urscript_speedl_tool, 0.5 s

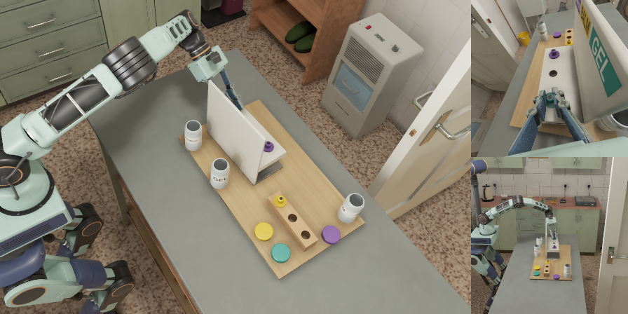R 81 1009 863, 58 68 -45, -62 0 -79, 16. Base. Camera 1142, 7 83 56, 100 -8 0

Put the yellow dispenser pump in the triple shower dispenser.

speedl(in_tool([0.001, 0.000, 0.000, 0.00, 0.00, 0.00]), a=5)
rq_move(186)
set_base([0.000, 0.000, 0.000])
